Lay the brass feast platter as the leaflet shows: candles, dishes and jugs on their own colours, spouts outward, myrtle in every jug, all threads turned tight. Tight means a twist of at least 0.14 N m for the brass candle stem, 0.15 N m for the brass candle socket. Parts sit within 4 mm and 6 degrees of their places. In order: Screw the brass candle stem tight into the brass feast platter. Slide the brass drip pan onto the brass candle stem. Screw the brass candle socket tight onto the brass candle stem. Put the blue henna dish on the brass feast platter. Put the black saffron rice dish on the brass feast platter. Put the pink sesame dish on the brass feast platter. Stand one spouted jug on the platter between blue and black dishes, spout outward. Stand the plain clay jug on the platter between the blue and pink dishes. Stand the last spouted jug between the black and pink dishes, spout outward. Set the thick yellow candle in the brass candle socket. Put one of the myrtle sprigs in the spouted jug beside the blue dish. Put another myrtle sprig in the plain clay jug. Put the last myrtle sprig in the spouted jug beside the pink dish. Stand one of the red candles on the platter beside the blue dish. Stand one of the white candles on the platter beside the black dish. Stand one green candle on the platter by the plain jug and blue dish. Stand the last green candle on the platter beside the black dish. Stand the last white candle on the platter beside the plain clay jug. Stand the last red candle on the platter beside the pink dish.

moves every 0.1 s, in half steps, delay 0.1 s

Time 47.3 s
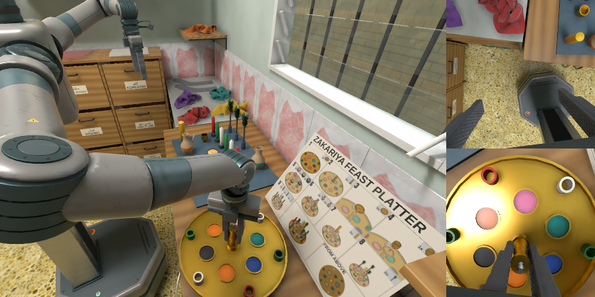C535 R507648344500600500596500472025e444546297 L401581521500600500551500414128e347511587

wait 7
R496498502500498500512
R496500502500488500500
R496500502500452500500
R497500503500410500500
R499498501500376500500
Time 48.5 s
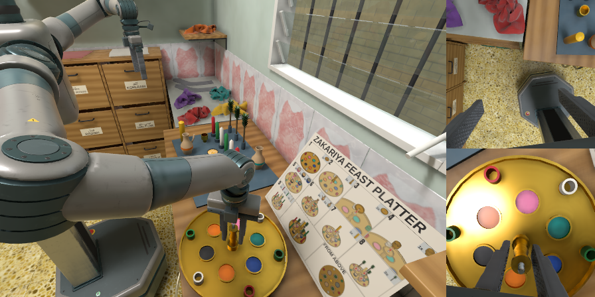C535 R506648344500600500598500478037e444546297 L401581521500600500551500414128e347511587

R499498501500360500500
R497498500500356500500
R496498502500354500500
R497498500500354500500
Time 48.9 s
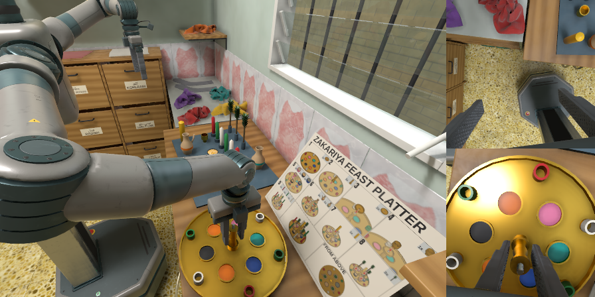C535 R506648344500600500583500555037e445546297 L401581521500600500551500414128e347511587

R497496500501352499500
R497496500501354499500
R497496500501354499500
R497498500500354500500
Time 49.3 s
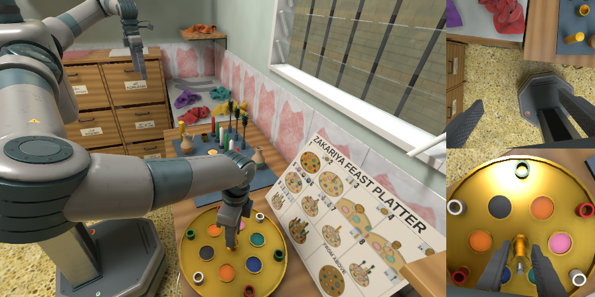C535 R506648344500600501518499598037e444546297 L401581521500600500551500414128e347511587

R497498500500352500500
R499498501500352500500
R499498501500354500500
R497498500500354500500
